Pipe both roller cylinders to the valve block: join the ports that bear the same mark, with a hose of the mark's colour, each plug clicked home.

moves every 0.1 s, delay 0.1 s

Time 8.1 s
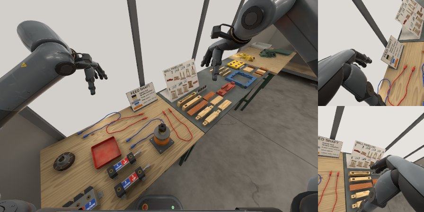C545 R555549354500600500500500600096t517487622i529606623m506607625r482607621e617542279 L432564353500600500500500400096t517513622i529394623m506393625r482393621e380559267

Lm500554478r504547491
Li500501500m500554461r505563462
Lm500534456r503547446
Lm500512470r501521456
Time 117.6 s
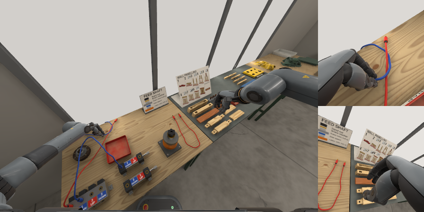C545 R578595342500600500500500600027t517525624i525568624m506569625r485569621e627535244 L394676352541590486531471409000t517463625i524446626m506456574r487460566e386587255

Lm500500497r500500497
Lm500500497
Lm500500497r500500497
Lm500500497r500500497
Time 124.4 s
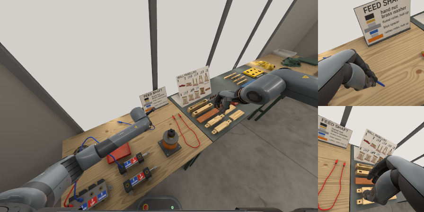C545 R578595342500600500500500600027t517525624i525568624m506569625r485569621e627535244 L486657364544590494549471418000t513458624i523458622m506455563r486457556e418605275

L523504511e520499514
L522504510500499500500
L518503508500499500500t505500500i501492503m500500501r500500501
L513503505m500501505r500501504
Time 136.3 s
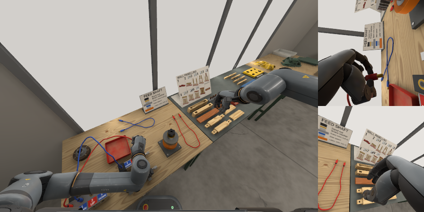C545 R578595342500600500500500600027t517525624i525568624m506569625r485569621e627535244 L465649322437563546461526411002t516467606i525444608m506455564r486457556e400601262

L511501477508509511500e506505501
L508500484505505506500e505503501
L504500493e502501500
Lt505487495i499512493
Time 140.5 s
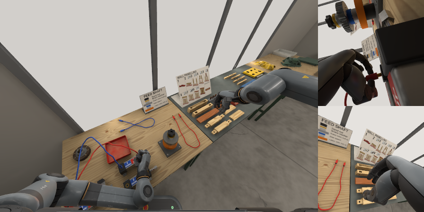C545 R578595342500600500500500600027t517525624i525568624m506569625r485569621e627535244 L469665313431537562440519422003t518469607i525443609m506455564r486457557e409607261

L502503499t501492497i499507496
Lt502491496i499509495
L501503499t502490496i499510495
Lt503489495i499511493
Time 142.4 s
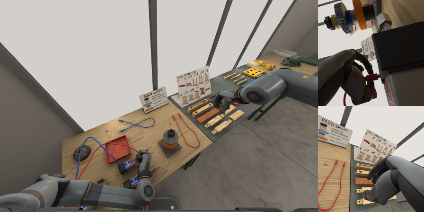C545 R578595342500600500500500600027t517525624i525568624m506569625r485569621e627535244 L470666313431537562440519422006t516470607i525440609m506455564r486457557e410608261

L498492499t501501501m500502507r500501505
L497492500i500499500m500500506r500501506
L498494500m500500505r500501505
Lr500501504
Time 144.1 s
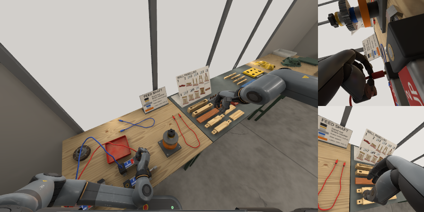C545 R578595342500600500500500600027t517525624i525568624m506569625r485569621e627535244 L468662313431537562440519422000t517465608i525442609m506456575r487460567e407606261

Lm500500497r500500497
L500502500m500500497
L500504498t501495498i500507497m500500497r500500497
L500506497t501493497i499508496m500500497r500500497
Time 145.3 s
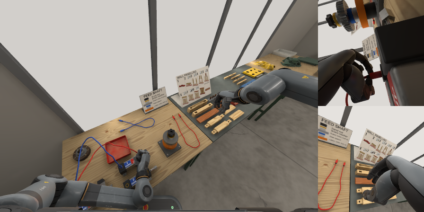C545 R578595342500600500500500600027t517525624i525568624m506569625r485569621e627535244 L468665313432537563440520422000t514462606i525443609m506456565r487459558e408607261

hold
hold
hold
hold
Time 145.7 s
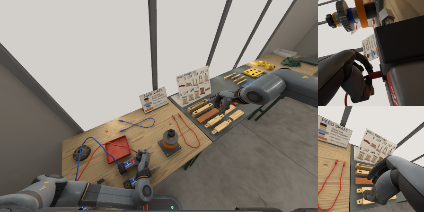C545 R578595342500600500500500600027t517525624i525568624m506569625r485569621e627535244 L468665313432537563440520422000t514462606i525443609m506455563r487458557e408607261

L498503497t505494498i499511494m500500501
L498500498t504501500i500503497m500501505r500501504
L499497499t503509503i501493499m500502508r500502508e499498504
L500495500t502512502i501490499m500500506r500501507
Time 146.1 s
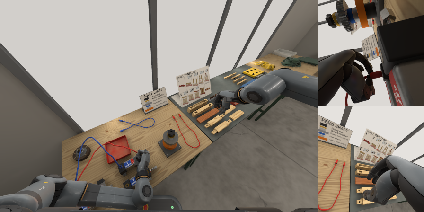C545 R578595342500600500500500600027t517525624i525568624m506569625r485569621e627535244 L468664313431538562440519422000t515464606i525442609m506456566r487459559e408607260

L501495500t502513502i501490500m500500506r500500506
L501495500t501507500m500499505r500500503
L503493498i500498500
L507487495t500499500
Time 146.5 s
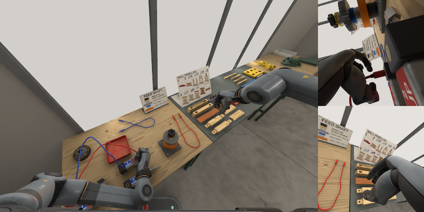C545 R578595342500600500500500600027t517525624i525568624m506569625r485569621e627535244 L469662313431537562440519422016t518476608i526431609m506456574r487459566e408606262

L512472491i500501500m500500501r500500501
L515457490e499501496
L514447499e497502492
L509443513e497501493
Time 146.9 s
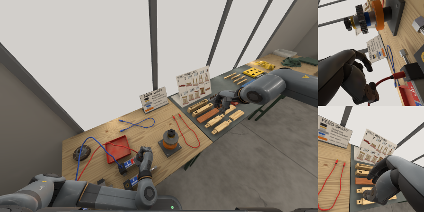C545 R578595342500600500500500600027t517525624i525568624m506569625r485569621e627535244 L474648309431538562440519422014t518475608i526432609m506456575r487460567e407606261

L502449532
L495458547
L486465555
L478471555e482475519
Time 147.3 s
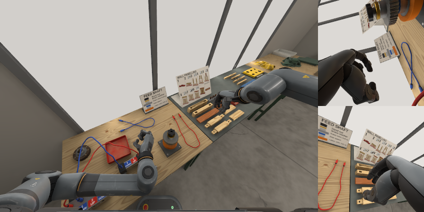C545 R578595342500600500500500600027t517525624i525568624m506569625r485569621e627535244 L474627325431538562440518422014t518475608i526432609m506456575r487460567e405604263

L468475551e476470513
L460478548e472467505
L454483545e471465499
L451486542e473465496
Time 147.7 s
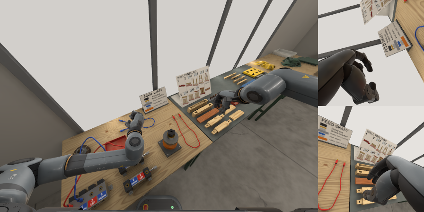C545 R578595342500600500500500600027t517525624i525568624m506569625r485569621e627535244 L459616347431538562440518422014t518475608i526432609m506456575r487460567e396592269

L449489540e475466493
L447491539e478467491
L445492537e481469490
L443493532e484471489
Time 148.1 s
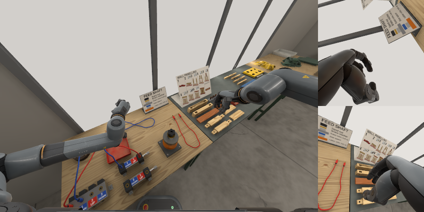C545 R578595342500600500500500600027t517525624i525568624m506569625r485569621e627535244 L436611365431537562440519422014t518475608i526432609m506456575r487460567e385577266

L440494521e484471483
L441495509e485470480
L455497492
L473498481
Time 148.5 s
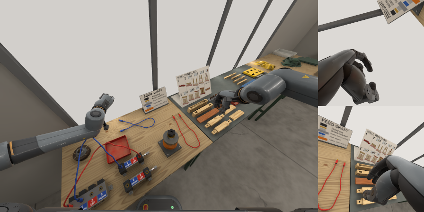C545 R578595342500600500500500600027t517525624i525568624m506569625r485569621e628535244 L411608373431537562440519422014t518475608i526432609m506456575r487460567e378564259

L488499485
L497499495
L501500500
hold
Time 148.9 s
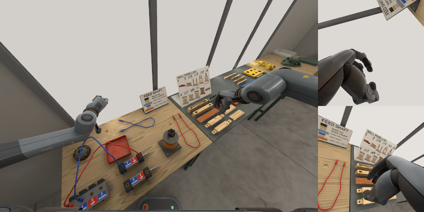C545 R578595342500600500500500600027t517525624i525568624m506569625r485569621e627535244 L406608368431537562440519422014t518475608i526432609m506456575r487460567e375557254

hold
hold
R500497499 L500497499
R500492500e500492500 L500491500e500491500
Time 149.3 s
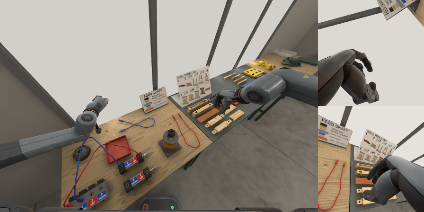C545 R578595342500600500500500600027t517525624i525568624m506569625r485569621e627535244 L406608368431537562440519422014t518475608i526432609m506456575r487460567e375558254

R500486500e500486500 L500486500e500485501
R500486500e500485500 L500486500e500485501
R500492499e500491500 L500491500e500491500
Re500497501 L500497500
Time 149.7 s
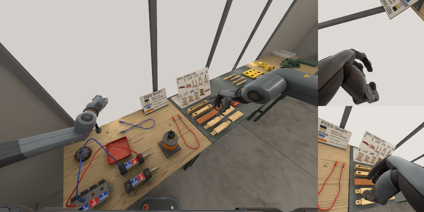C545 R578594342500600500500500600027t517525624i525568624m506569625r485569621e627535244 L406608368431537562440519422014t518475608i526432609m506456575r487460567e375557254

R500500500
hold
hold
hold
B500500505
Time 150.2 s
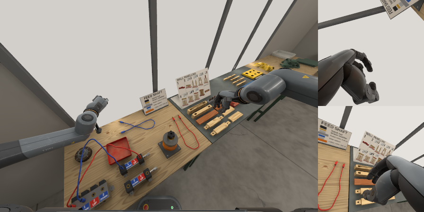C545 R578595342500600500500500600027t517525624i525568624m506569625r485569621e627535244 L406608368431537562440519422014t518475608i526432609m506456575r487460567e375557254

B500500519
L499500499 B500500537
R498499501 B500500554
R496499501 L496501499 B500500563
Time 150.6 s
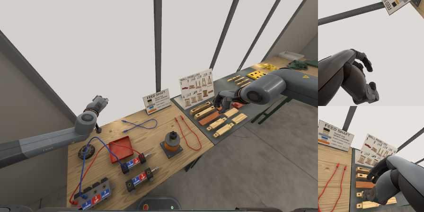C545 R578595342500600500500500600027t517525624i525568624m506569625r485569621e627535244 L406608368431537562440519422014t518475608i526432609m506456575r487460567e374557254

B500500567
B500500563
B500500555
B500500541
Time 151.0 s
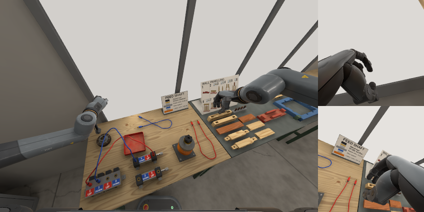C545 R578595342500600500500500600027t517525624i525568624m506569625r485569621e628536244 L406609367431537562440519422014t518475608i526432609m506456575r487460567e376557253

R502500499 L502499500 B500500524
L502499501
R502500499 L503499501
hold
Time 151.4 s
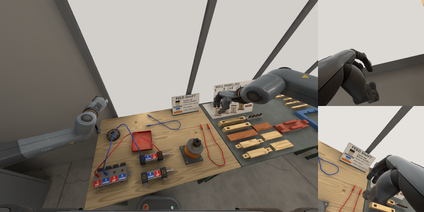C545 R578595342500600500500500600027t517525624i525568624m506569625r485569621e628535244 L406608368431537562440519422014t518475608i526432609m506456575r487460567e376557254

hold
R500500500
hold
hold
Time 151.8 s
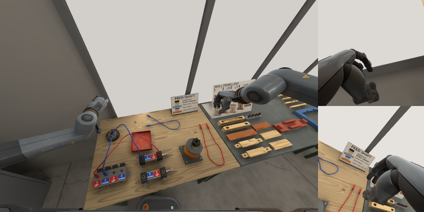C545 R578595342500600500500500600027t517525624i525568624m506569625r485569621e627534244 L406608368431537562440519422014t518475608i526432609m506456575r487460567e375557254

hold
hold
Ri500501501
Rt500494501i501509502m500493495r500497498
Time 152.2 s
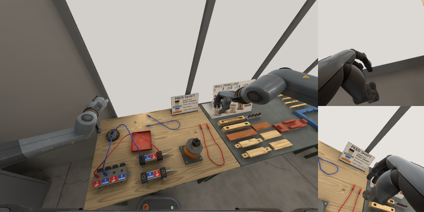C545 R578595342500600500500500600027t517525624i525568624m506569625r485569621e627535244 L406608368431537562440519422014t518475608i526432609m506456575r487460567e375557254

Rt500481502i502521503m500480481r501483489
Rt500469500i503530500m500476464r502472470
Rt500469497i503528497m500484462r501475453
Rt500479496m500495470r500487462
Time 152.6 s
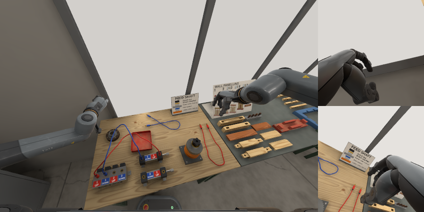C545 R578595342500600500500500600045t517508626i527589628m506550606r487552609e627535244 L407608368431537562440519422014t518475608i526432609m506456575r487460567e375557254

Rm500500485r500497478
Rm500499493r500501491
hold
Rr500501497 L501500500
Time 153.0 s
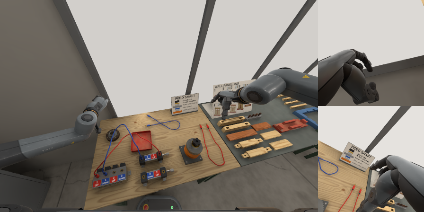C545 R578595342500600500500500600070t517488622i529604624m506545576r487539570e627535244 L406608368431537562440519422014t518475608i526432609m506456575r487460567e375557254

R499500499500501501500
R497500499499502504500r500500499
R493500499499504507500
R489500499498506510500
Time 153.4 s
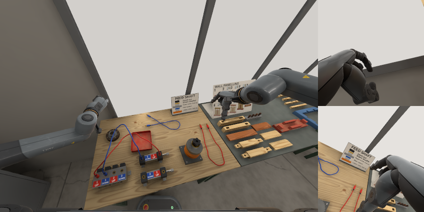C545 R578595342497600500502500600070t516487622i529604624m506543575r487540567e627534244 L407608368431537562440519422014t518475608i526432609m506456575r487460567e375557254

R486500499497508513500e500503503
R483499499496510517500e500502502
R480498499496512520500e500502501
R478497500494514522500e501505502
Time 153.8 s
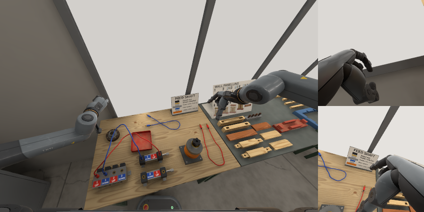C545 R571595341478597497513506599070t517487622i529604624m506543575r487540567e628536244 L407608368431537562440519422014t518475608i526432609m506456575r487460567e375557254

R476495501493516524500e501508504 L499499500
R475493502491518527500e501508504
R474491502489519530500e500506504
R475488504487521532500e500508504
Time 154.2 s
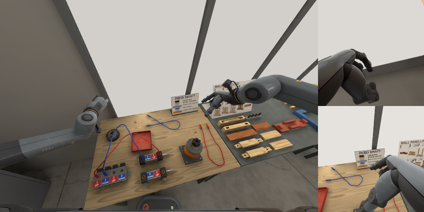C545 R559592342443582497531525592070t517487622i529604624m506543575r487540567e628539246 L406608368431537562440519422014t518475608i526432609m506456575r487460567e375557254

R477486506484523533500e500508505
R478484508481525535500e500510506
R481483511479527537500e500510505
R484483514476528538500e500509505
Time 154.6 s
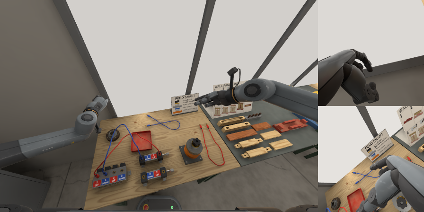C545 R548585345411545507537562569070t517487622i529604624m506543575r487540567e628542248 L407608368431537562440519422014t518475608i526432609m506456575r487460567e375557254

R488484516473528538500e500510506
R492485518470528539500e499510508 Le500500500
R496488520467528540500e499510508
R500492523465529541500e499511509
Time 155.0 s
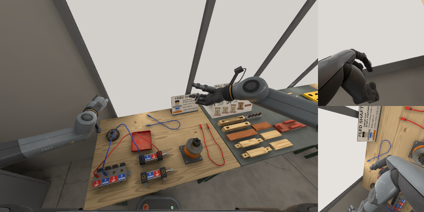C545 R542576353408499539509597524070t517487622i529604624m506543575r487540567e628546251 L407608368431537562440519422014t518475608i526432609m506456575r487460567e375557254

R504496525463529541500e498511509
R507499526462529541500e498509510
R510502527461530541500 L500499500
R513506528461531542500
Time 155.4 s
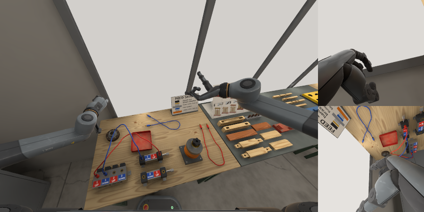C545 R545573365442484580449584480070t517487622i529604624m506543575r487540567e627550255 L407608368431537562440519422014t518475608i526432609m506456575r487460567e375557254

R516508529463532541500
R520511529464532541500
R523513528466534541500
R525514527468535540500
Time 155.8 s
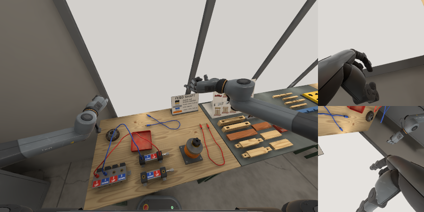C545 R554577379487515598404522484070t517487622i529604624m506543575r487540567e625553260 L407607368431537562440519422014t518475608i526432609m506456575r487460567e375557254

R527514525471536539500e495503512
R528513522474538538500e495503511
R529513519477540538500e495503511
R529515515480540538500e495505510
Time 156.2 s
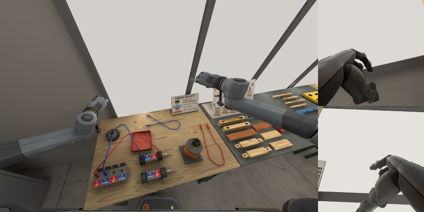C545 R567585389515558580414468540070t517487622i529604624m506543575r487540567e623556265 L407608368431537562440519422014t518475608i526432609m506456575r487460567e375557254

R529513513483540536500e495503510
R528513509485540534500e495501510
R526514505488540532500e494501512
R524514502491540530500e494502511
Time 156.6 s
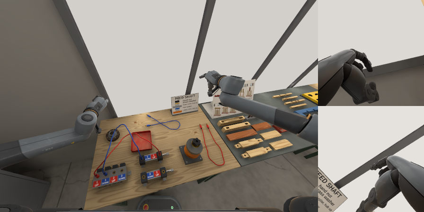C545 R579593394513586549478454586070t517487622i529604624m506543575r487540567e621557270 L407608368431537562440519422014t518475608i526432609m506456575r487460567e375557254

R523513499493540527500e494500511
R522512496494539524500e494499511
R521510494496538521500e494501510
R519510492497537519500e494500510
